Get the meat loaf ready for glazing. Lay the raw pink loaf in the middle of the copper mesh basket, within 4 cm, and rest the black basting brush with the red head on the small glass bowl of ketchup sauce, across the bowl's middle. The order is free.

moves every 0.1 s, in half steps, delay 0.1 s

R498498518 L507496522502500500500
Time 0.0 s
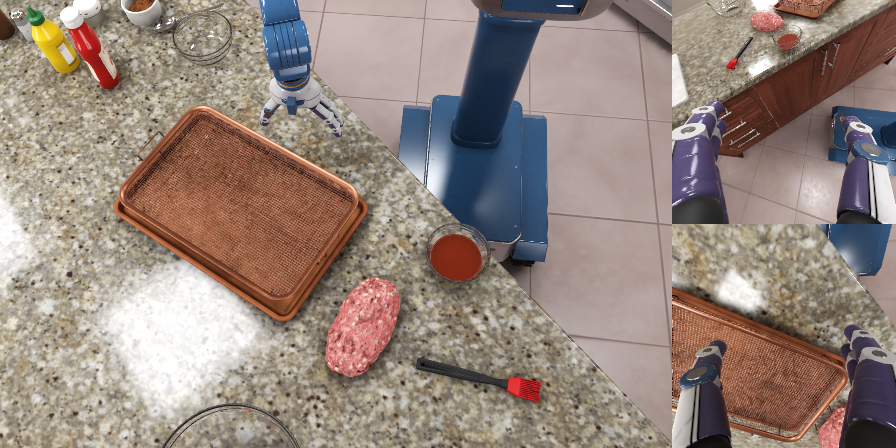C565 R471743415499600504599502488126t500425646i512574647m488574647e464662495 L656722369425563481493521597126t500575645i512426647m488426647e723668462

R482494518503498503500
R462494506501490515500
R444490492500480529500
R433484479498472538500
R431478468499464543500
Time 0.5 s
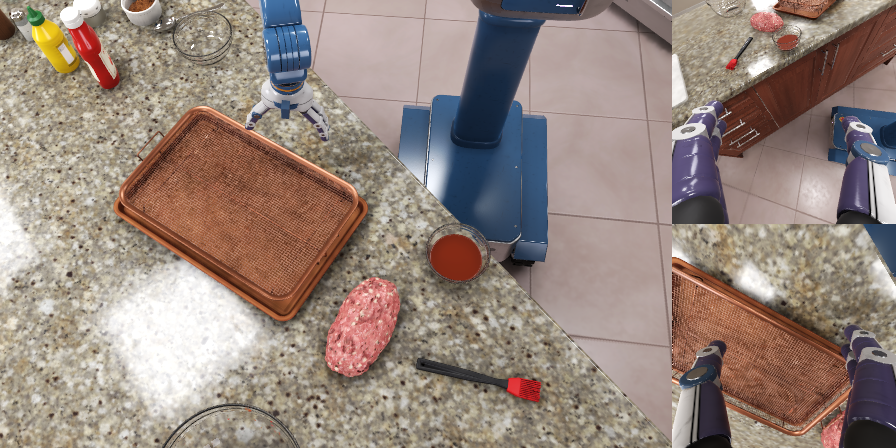C565 R463741412484599504599516497126t500425646i512574647m488574647e467657492 L657722370424563482493520598126t500575645i512426647m488426647e722667462

R435472461503460544500
R441468454504456544500
R452468448505454542500 L509498523
R462468442507452541500
R475468439510452539500
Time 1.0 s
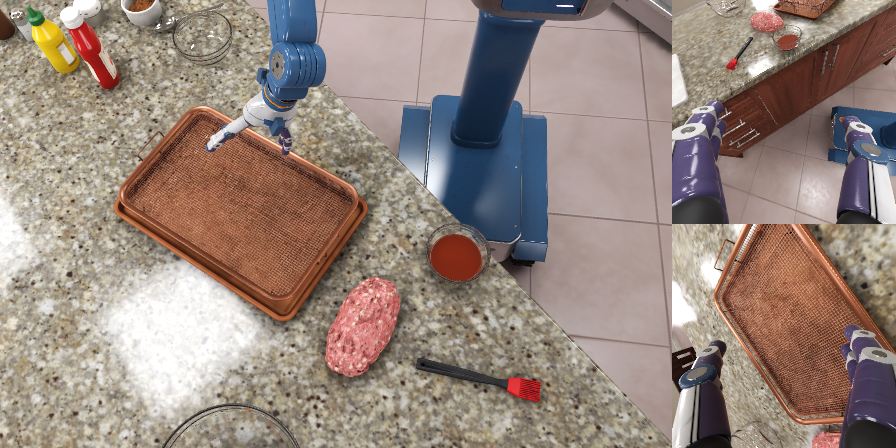C565 R447734397449586493580550533126t500425646i512574647m488574647e477645479 L657722369424563482493519598126t500575645i512426647m488426647e722667462

R488470436512452538500
R497474432513452536500
R508478430515450534500
R518482430515450532500
R528488428517450533500
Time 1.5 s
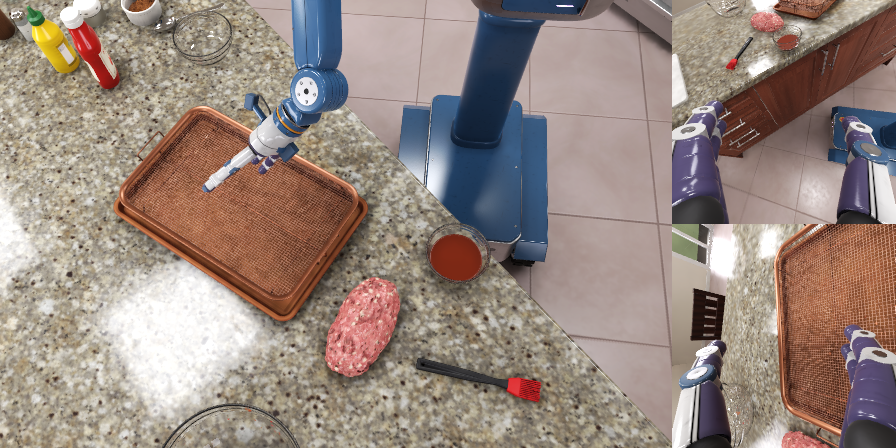C565 R445727377431568476539563567126t500425646i512574647m488574647e490640464 L657722369424563482493519598126t500575645i512426647m488426647e722668462

R537494428520450531500
R545500428522450530500
R553506430523448528500
R562512432523448528500
R568518435523448526500
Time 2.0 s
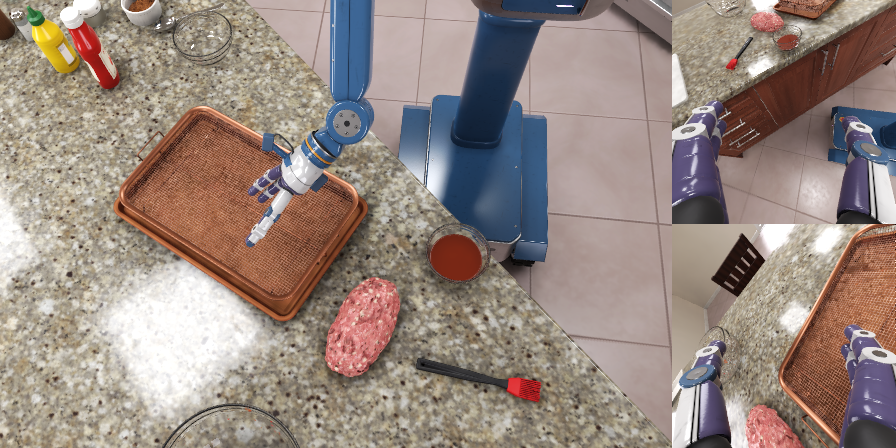C565 R456727356429556456488551585126t500425646i512574647m488574647e504640449 L657722369424563482493519598126t500575645i512426647m488426647e722668462

R575524441523450526500
R580532444525450526500
R585538451525450524500
R590542457526450522500
R588544464524454520500
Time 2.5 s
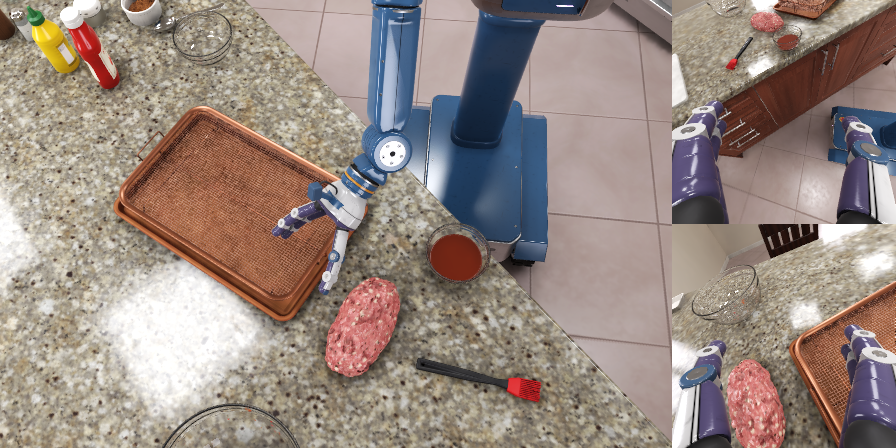C565 R477735340440553440442524578126t500425646i512574647m488574647e519645438 L657722369424563482493519598126t500575645i512426647m488426647e722668462

R586548472522456519500
R578546481519460517500
R569542487517466514500
R559536493516470512500
R550530497514474511500
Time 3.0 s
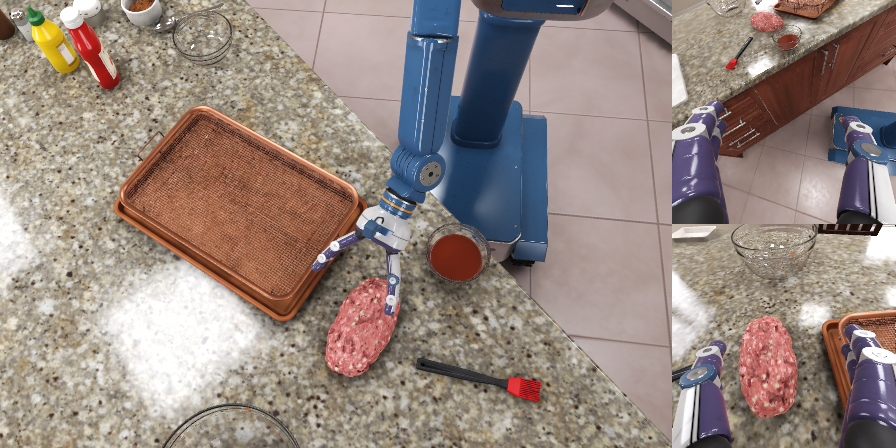C565 R498747332454556431417500555126t500425646i512574647m488574647e531651431 L657722369424563482493519598126t500575645i512426647m488426647e722668462

R534522504508482508500
R517510506
hold
hold
hold
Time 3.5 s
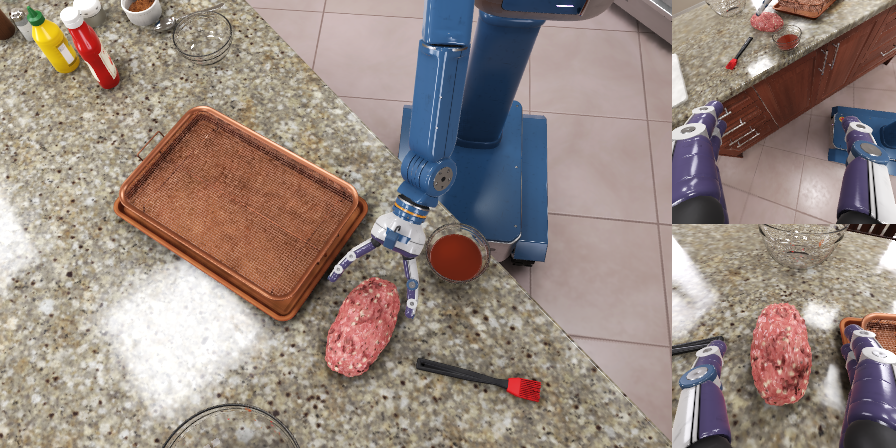C565 R504751331459558430411493546126t500425646i512574647m488574647e536654429 L657722369424563482493519598126t500575645i512426647m488426647e722668462

hold
R498498510
R498496510
R498496510
hold
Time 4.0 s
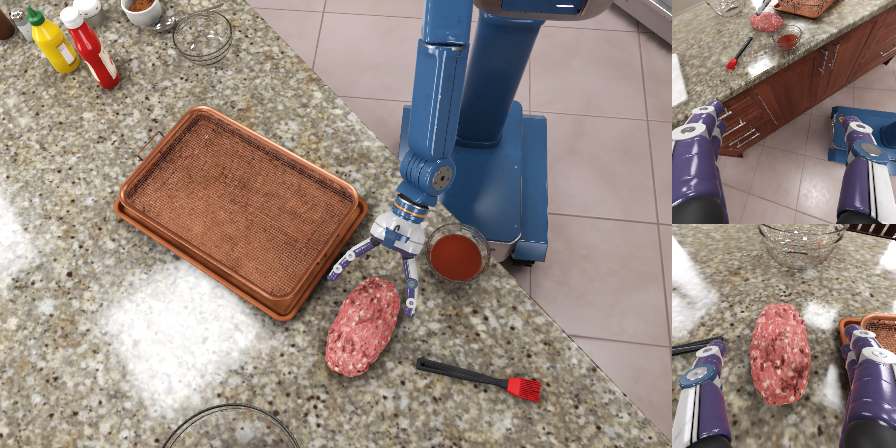C565 R504750331459558430411493546126t500425646i512574647m488574647e535653429 L657722369424563482493519598126t500575645i512426647m488426647e722668462

hold
R498502508
R494518499
R488538489
R484558480
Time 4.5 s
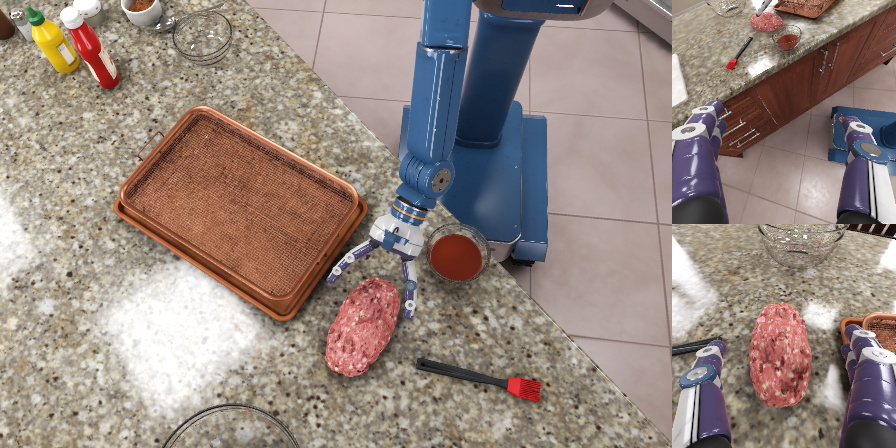C565 R503753330459558430412493546126t500425646i512574647m488574647e535654428 L657722370424563482493519598126t500575645i512426647m488426647e722668462

R483566476
R486566480498500502500
R488558489
R492540498
R495528505
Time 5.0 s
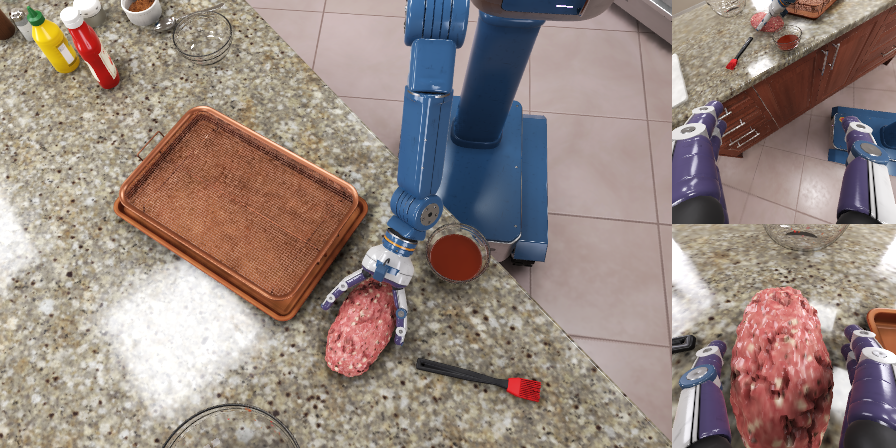C565 R500769322459558430412493546126t500425646i512574647m488574647e531671421 L657722369424563482493519598126t500575645i512426647m488426647e722668462

R498514510
hold
hold
hold
Rt500505500i500494500m500494500
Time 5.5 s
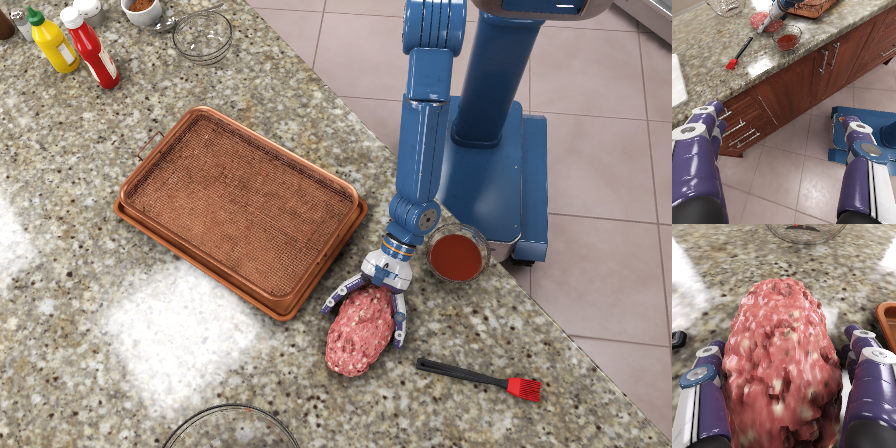C565 R500772322459557429412493546126t500425646i512574647m488574647e530675420 L657722369424563482493519598126t500575645i512426647m488426647e722668462

Rt500512500i500488500m500488500
Ri500489500m500489500
Rt500510499i500489499m500489499
Rt500507500i500489500m500489500
Rt500507500i500489500m500489500
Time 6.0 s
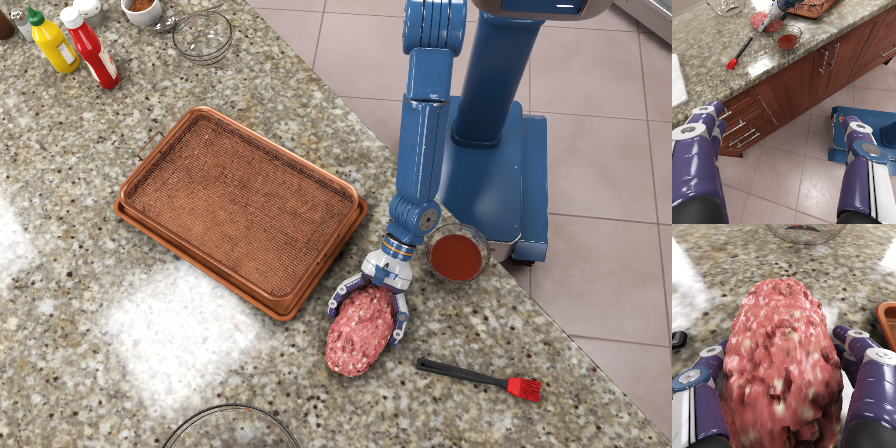C565 R500772322459557429412493546105t500437645i512559647m488559647e530675420 L657722369424563482493519598126t500575645i512426647m488426647e722668462

Rt500507500i500488500m500488500
Rt500508500i500488500m500488500
Rt500499500i500488500m500488500
Rt500496500i500488500m500488500
Ri500488500m500488500
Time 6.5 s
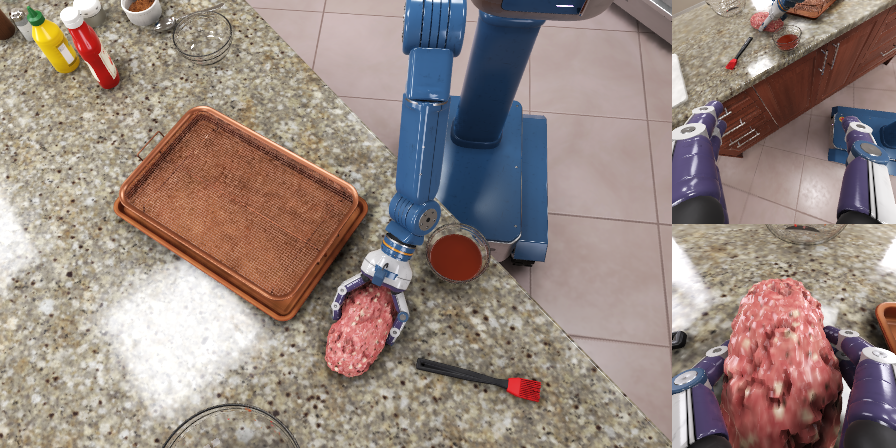C565 R499772322459557429412493546092t500439645i512548647m488549647e530675420 L657722369424563482493519598126t500575645i512426647m488426647e722668462

Ri500488500m500488500
Ri500501500m500488500
Rm500488500
hold
Rt500515501i500494499m500497499
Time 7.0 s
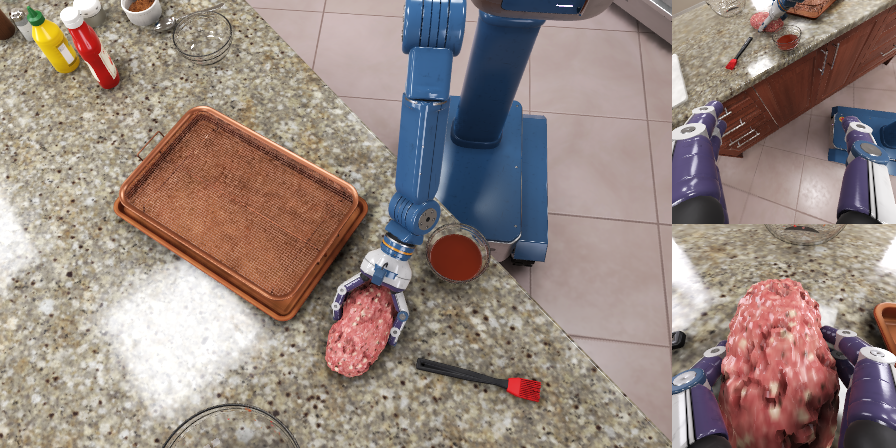C565 R499771322458557429412493546092t500435645i512546647m488543647e530675420 L657722370424563482493519598126t500575645i512426647m488426647e722668462

Rt500521501i500488499m500493499 L509498523
Rt500526501i500484499m500488499
Rt500522500i500485499m500486499
Ri500486499m500485499
Rt500516499i500486498m500485498
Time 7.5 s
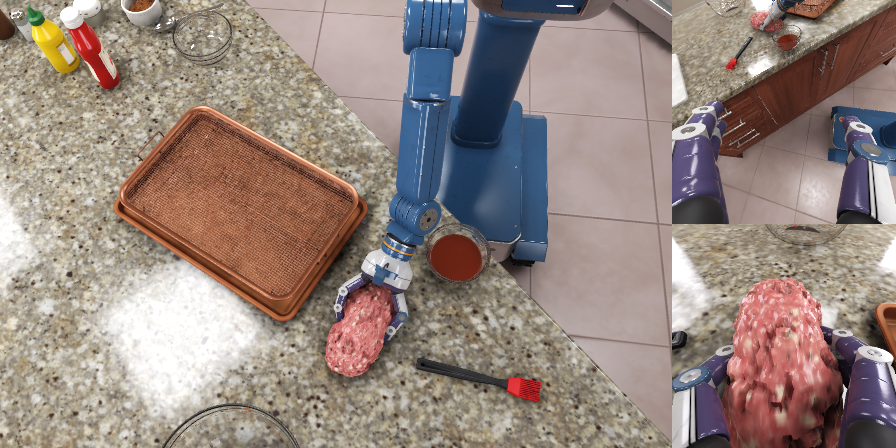C565 R500771322458557429412493546073t500451646i512541647m488542647e530675420 L657722370424563482493519598126t500575645i512426647m488426647e722668462

Rt500515499i500486498m500485498
R500500510500500500500t500515499i500486498m500485498
Rt500516498i500485498m500485498
R500498510500500500500m500484498
Rt500515498i500485498m500484498
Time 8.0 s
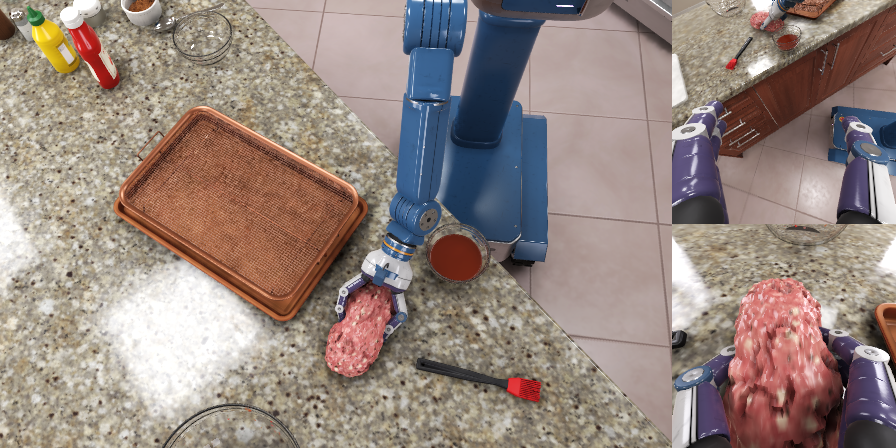C565 R500771322458557429412492546064t500456645i512536646m488538646e531675420 L657722370424563482493519598126t500575645i512426647m488426647e722668462

R498498510500500500500t500515499m500484498
Rt500515499i500486498
R500498510500498500500t500515499i500486498m500485498
Rt500515498i500486498m500485498
R498498510502500502500t500515498i500486498m500485498
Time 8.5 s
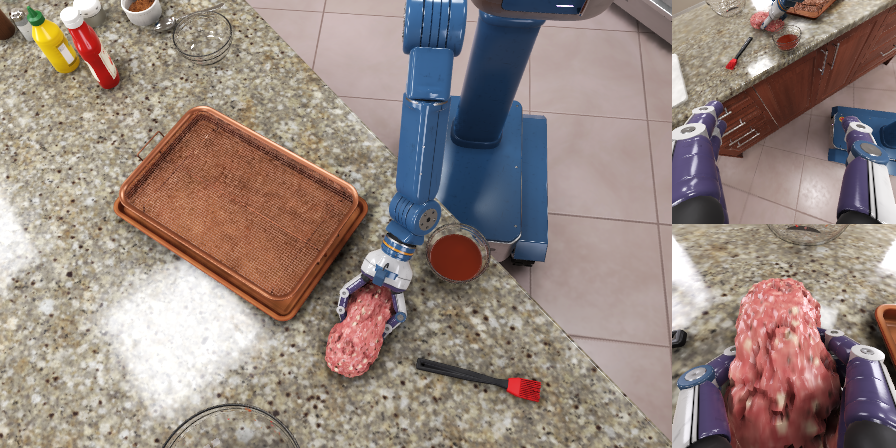C565 R500771322459558429411492545056t500460645i512532646m488533646e530675420 L657722370424563482493519598126t500575645i512426647m488426647e722668462

R498498510502500502500t500515498i500486498m500485498
Ri500486497m500486497
Rt500516497i500486497m500486497
R499498512500498502500m500486497
hold
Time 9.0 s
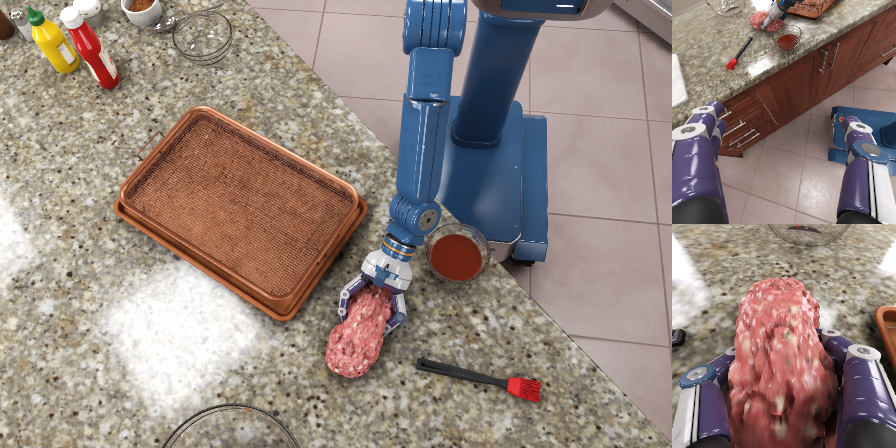C565 R500771322458558430411490545050t500462645i512529646m488529646e530675420 L657722369424563482493519598126t500575645i512426647m488426647e722668462

Rt500515497i500486497
R497496512502500502500m500487498
R499496512502498502500t500515498
R500496510502498502500m500487498
R500496510502498502500t500515497i500487497m500487497
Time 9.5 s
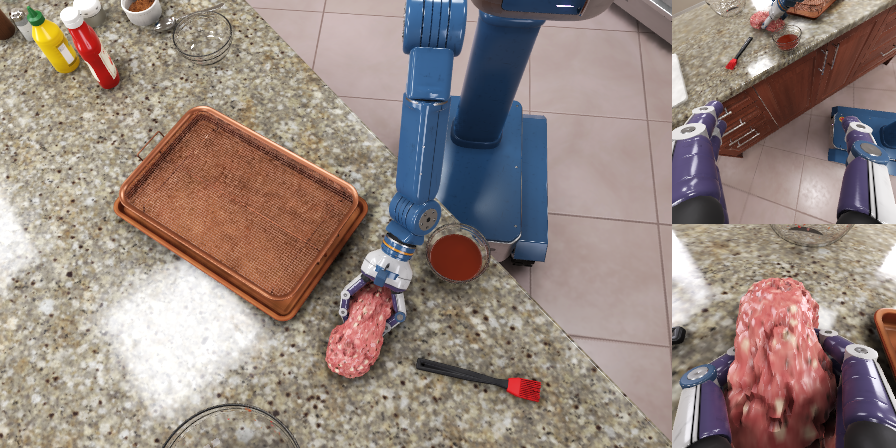C565 R500771322459558429410489543045t500464645i512526646m488527646e530674420 L657722369424563482493519598126t500575645i512426647m488426647e722668462

R499498512502498502500t500515497
R499498512502498502500t500515497i500487497m500487497
R497498512501498504500i500487497
R497496512501498504500t500515497
R499498512501498504500m500488497
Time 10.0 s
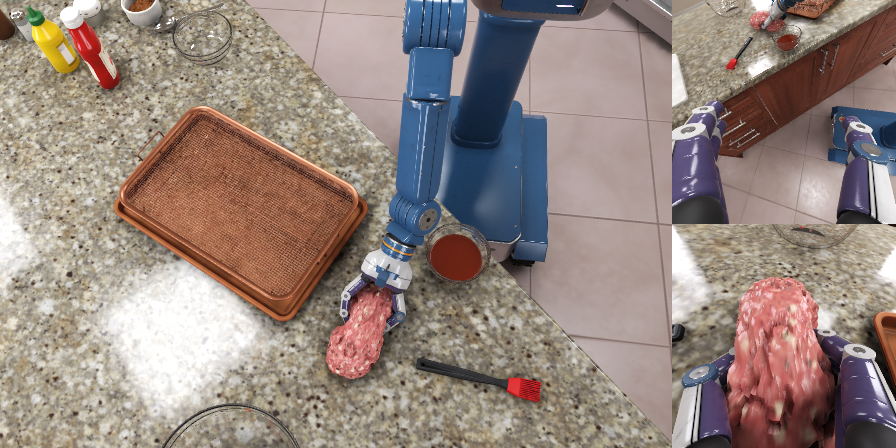C565 R499771322458557429410486541041t500466645i512524646m488524646e530674420 L657722369424563482493519598126t500575645i512426647m488426647e722668462

R499498512502498502500t500515497i500488497
R499498512502498502500i500488497m500488497
R497496512t500515497
Ri500488497
R497494512t500515497i500488497m500488497
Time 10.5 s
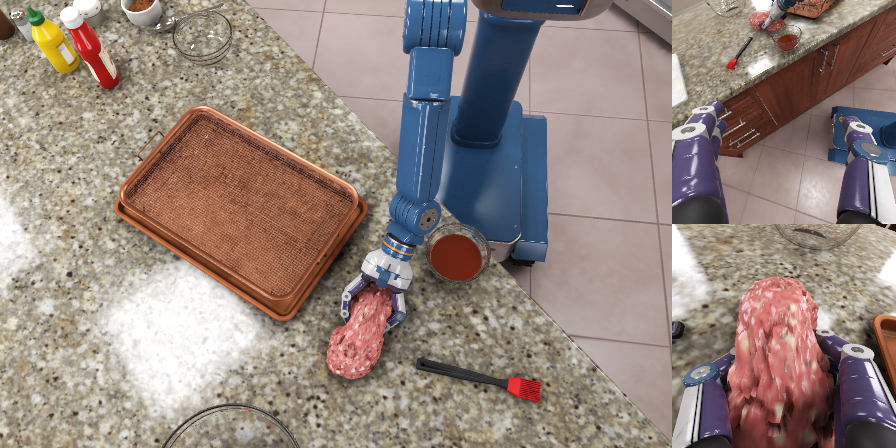C565 R500771322459557429410484540038t500467645i512523646m488523646e530674420 L657722369424563482493519598126t500575645i512426647m488426647e722668462

R499480512i500488497
R499462512t500515497i500488497
R497436512500502500500i500488497m500488497
R494420517500506500500
R490402524498510502500t500515497i500488497
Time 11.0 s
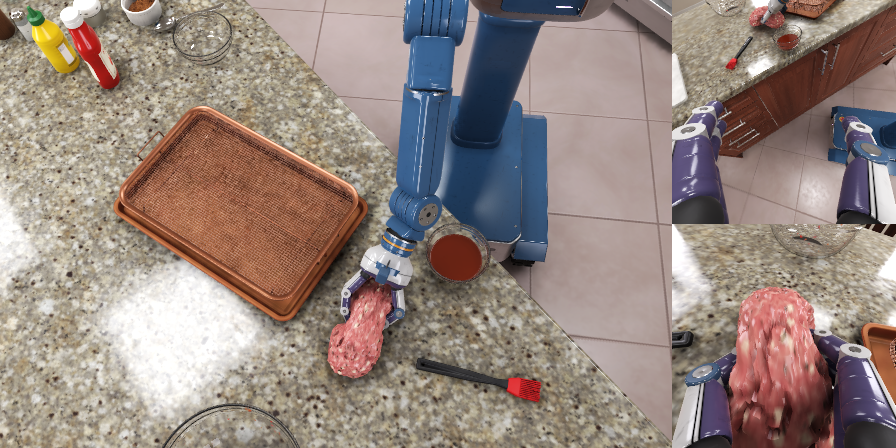C565 R499763322458558430410484541035t500469645i512521646m488521646e531669422 L657722369424563482493519598126t500575645i512426647m488426647e722668462

R487402530498514502500t500515496i500488496
R483410529500516500500m500488497
R484428527500514500500t500515496
R486444524500512500500t500514497m500489497
R489458522500510500500i500490497
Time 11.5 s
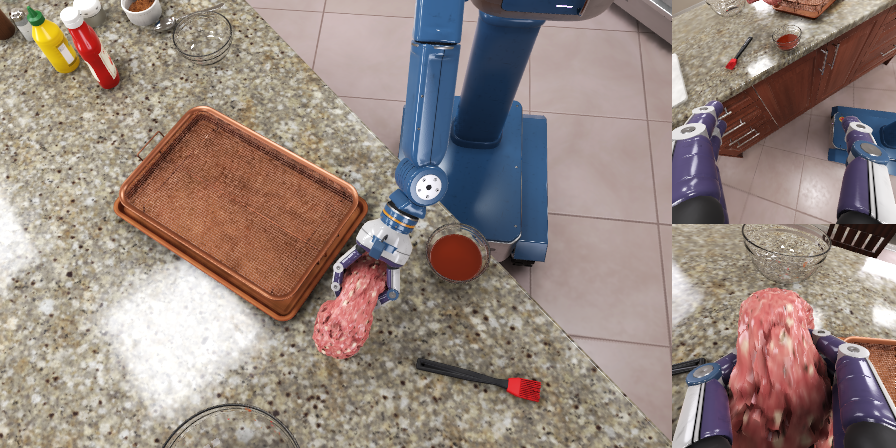C565 R495742326451558435415484550033t500470645i512519646m488520646e532654429 L657722369424563482493519598126t500575645i512426647m488426647e722668462

R496474518t500512497m500490497
Ri500491497m500491497
Rt500510498i500492498m500492498
Rt500509498
Ri500493498m500493498
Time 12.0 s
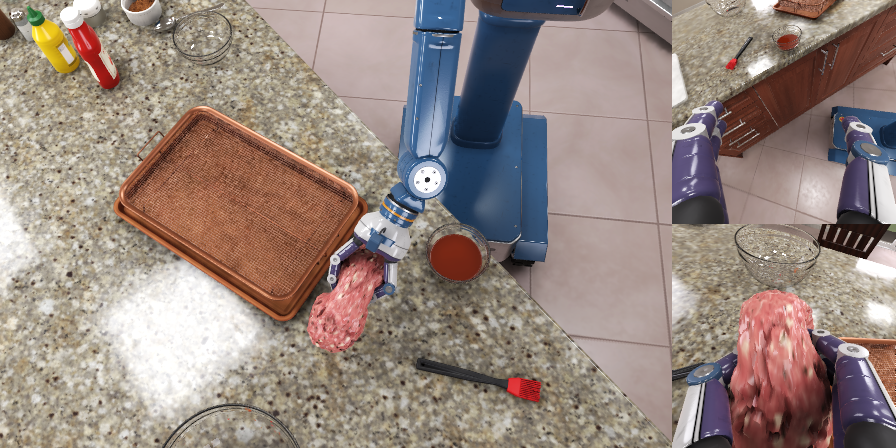C565 R494739327449558437417484553033t500470645i512519647m488520646e533651431 L657722369424563482493519598126t500575645i512426647m488426647e722668462

Rt500509498
Rt500508498i500494498m500493498
R501492515m500494498
Rt500507498
R501494513
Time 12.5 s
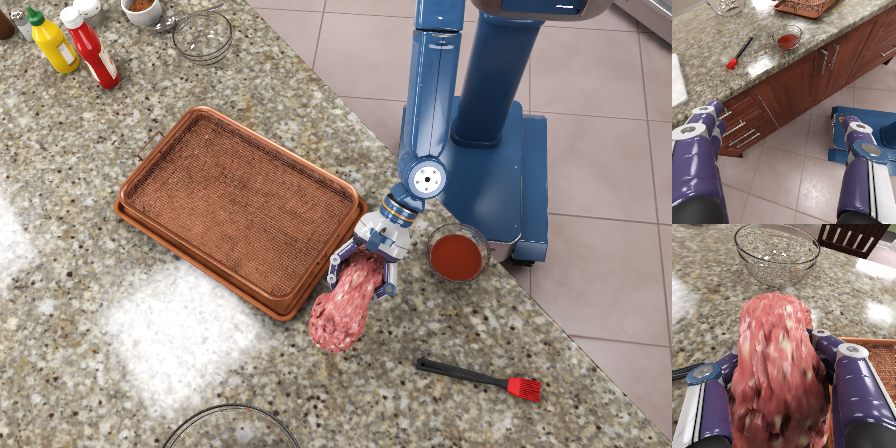C565 R494739327449558437417484553034t500469645i512519647m488520647e533651431 L657722369424563482493519598126t500575645i512426647m488426647e722668462

Rt500509498i500493498m500493498
Rt500511498i500492498m500492498
Rt500513497i500491497m500491497
R496494518498506502500
R488492526498512502500t500511498m500492498
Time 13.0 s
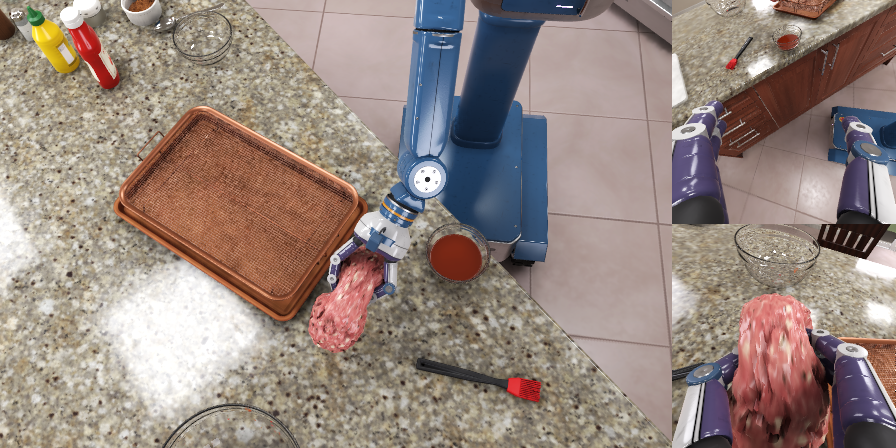C565 R494739327448558437417484553033t500469645i512519647m488520647e533651431 L657722369424563482493519598126t500575645i512426647m488426647e722668462

R478492536500520500500t500509498i500494498m500493498
R468490544500526500500t500507498m500494498
R462490549500532500500t500506499i500495499m500495499
R458490550500536502500i500496499
R458490552500538502500
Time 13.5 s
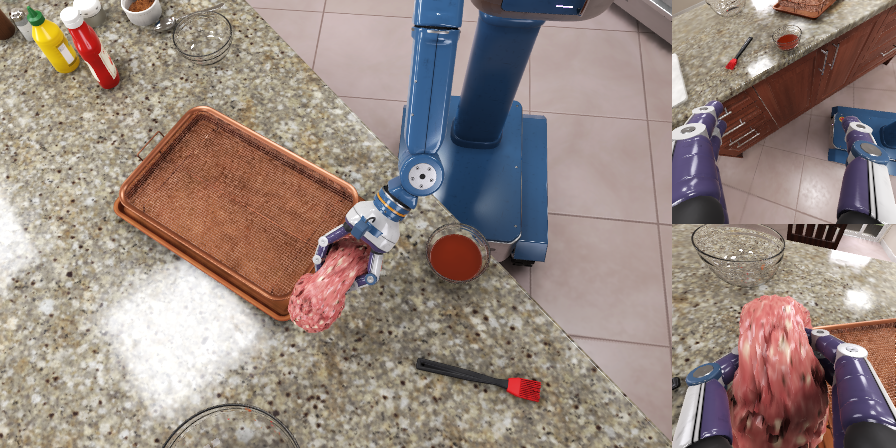C565 R486738335436558449430484570034t500469645i512519647m488520647e532650431 L657722369424563482493519598126t500575645i512426647m488426647e722668462

R458490552498538502500i500495498
R458488550498538502500t500507499
R456488550500538502500m500495498
R456488550500538500500
R458488548500538500500
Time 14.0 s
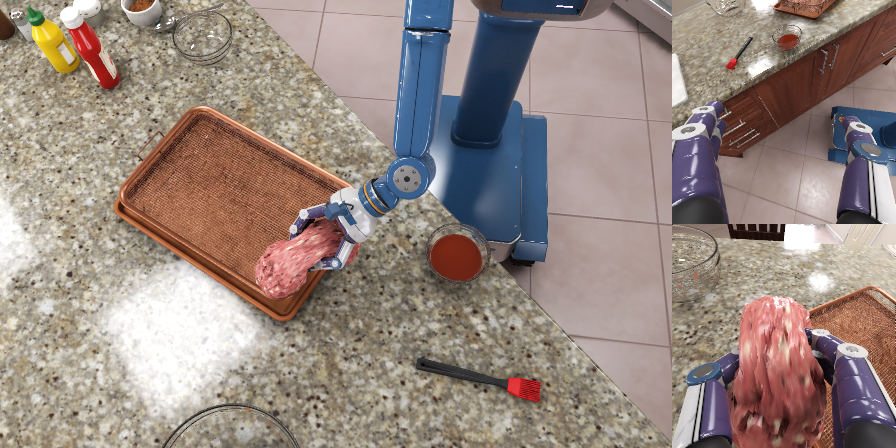C565 R474737347423558474458484589035t500468646i512519647m488520647e529651431 L657722369424563482493519598126t500575645i512426647m488426647e722668462

R458488548500538502500
R456490552500538502500t500508498m500494498
R456488550500536502500t500509498i500494498
R454488551500538502500m500493498
R454490551500538502500
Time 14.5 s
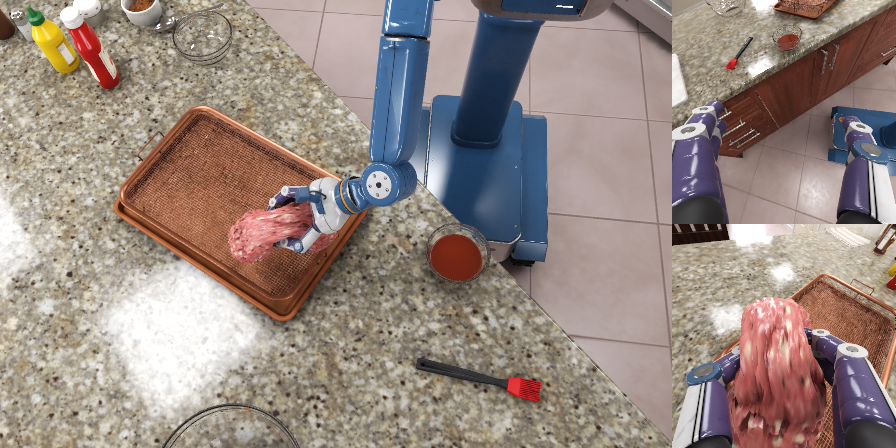C565 R462736359418558501489484598034t500468646i512519647m488520647e523654430 L657722369424563482493519598126t500575645i512426647m488426647e722668462

R451492555500538502500
R448502558500538502500
R443514563500538502500
R438530568500536502500m500494498
R438544568500534502500i500495498
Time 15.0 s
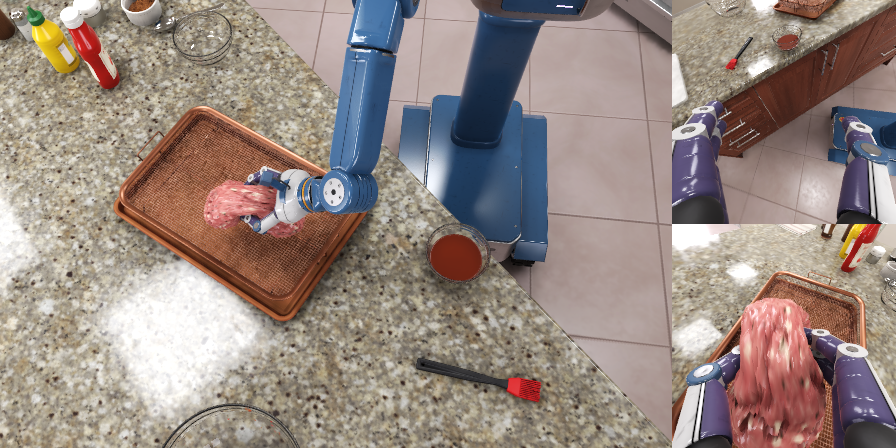C565 R448739372423558528523484596034t500468646i512519647m488520647e513661429 L657722369424563482493519598126t500575645i512426647m488426647e722668462

R444556565502530502500t500508498
R459562554502522502500
R477560540502512502500
R492554527500506502500
R500544518i500494498
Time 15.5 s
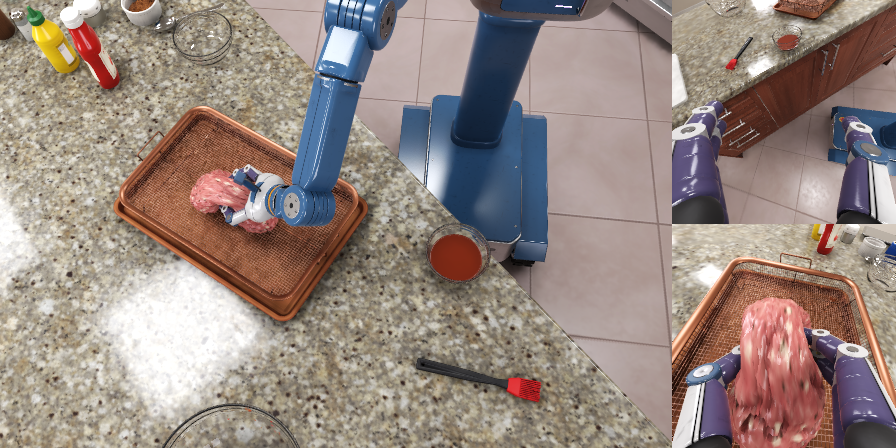C565 R437756384430557544542483589034t500469645i512519647m488520647e503676428 L657722369424563482493519598126t500575645i512426647m488426647e722668462

R503532515t500508498
R503520513t500509498
R503510513m500494498
hold
hold
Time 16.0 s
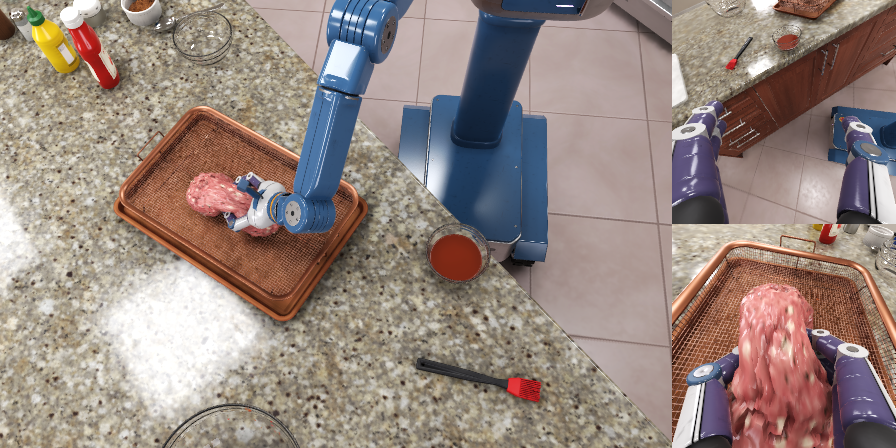C565 R436762384430557543542484589033t500470645i512519646m488520646e503682426 L657722369424563482493519598126t500575645i512426647m488426647e722668462

Rt500507499
R504504519502502500500t500503501i500499501m500499501
R504504519495506505500t500484505i500521505m500520505
R504502517492510506500t500466503i500541503m500540503
R502502517492510506500t500459499i500547499m500546499
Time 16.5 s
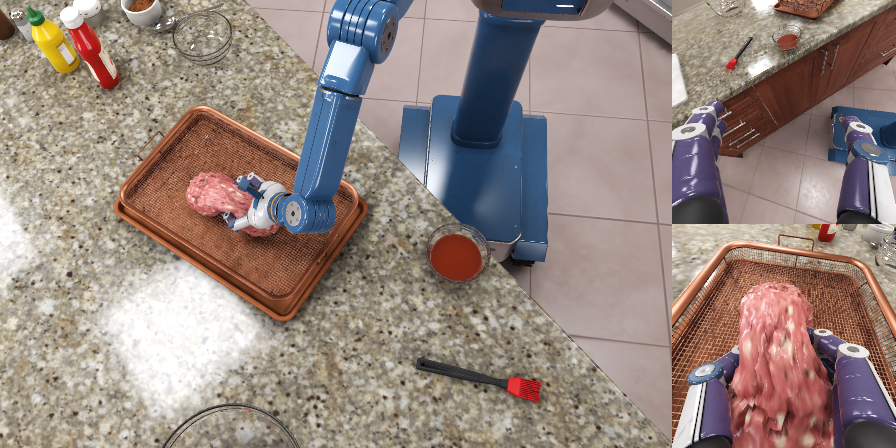C565 R436763384430557543545488589049t500462649i512528650m488529650e503682426 L657722369424563482493519598126t500575645i512426647m488426647e722668462

R504500517495506505500i500535496m500535496
Rt500484496i500522496m500522496
R504496517i500511497m500510497
R502494517t500497499
R505482515t500499499
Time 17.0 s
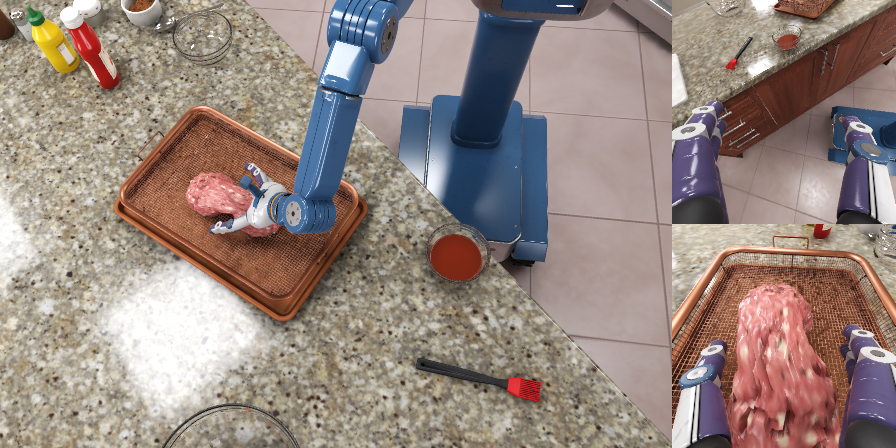C565 R436762384430557543548494587126t500426646i512573647m488573647e503682426 L657722369424563482493519598126t500575645i512426647m488426647e722668462

R512464511
R520440504
R527420500502498500500
R533408497502494500500
R541404491502488500500
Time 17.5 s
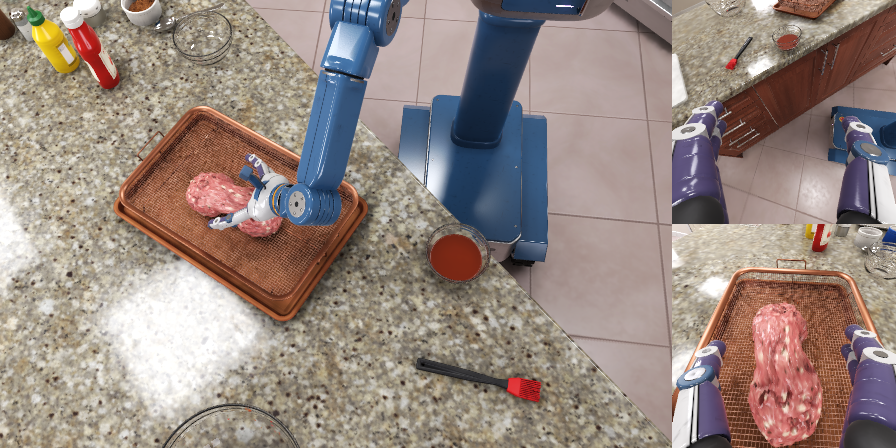C565 R440748381429557542547494588126t500425645i512574646m488574646e505674427 L657722369424563482493519598126t500575645i512426647m488426647e722668462

R543412489502484498500
R541426489502484498500
R535440491502486500500
R526454494502488500500
R515468495
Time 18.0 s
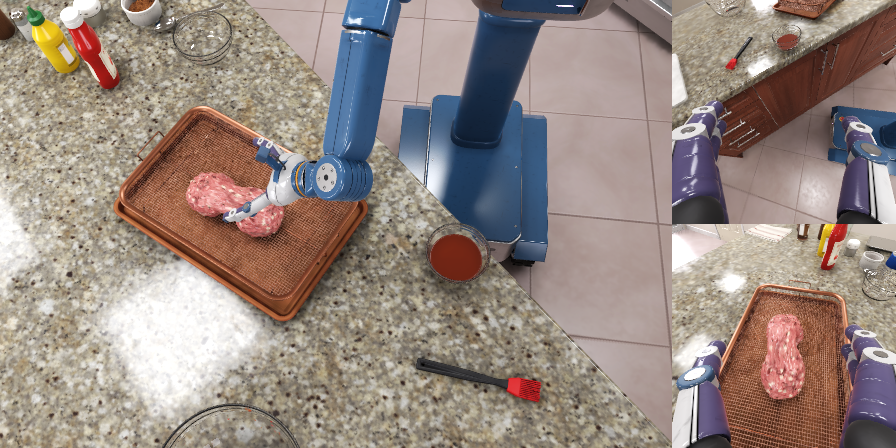C565 R450728376424557532535493594126t500425645i512574646m488574646e511657432 L657722370424563482493519598126t500575645i512426647m488426647e722668462

R506484501500498500500
R501496506
hold
hold
hold
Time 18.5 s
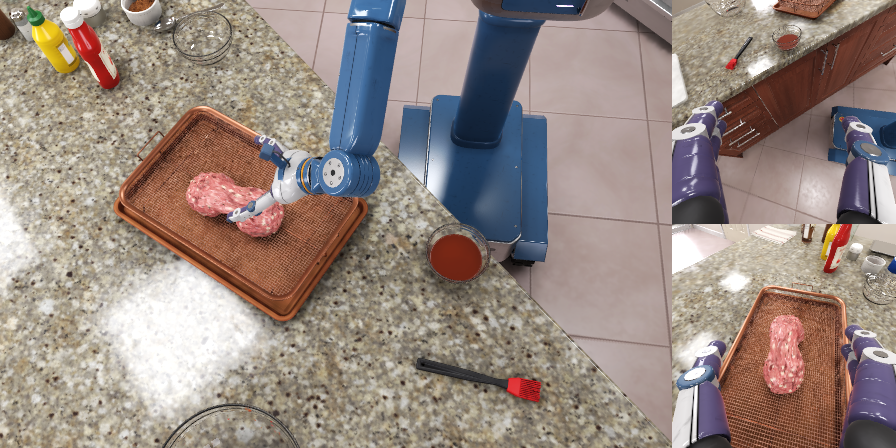C565 R451726375424557531533493594126t500425645i512574646m488574646e513654433 L657722369424563482493519598126t500575645i512426647m488426647e722668462

hold
R499498506
R499500506
hold
hold
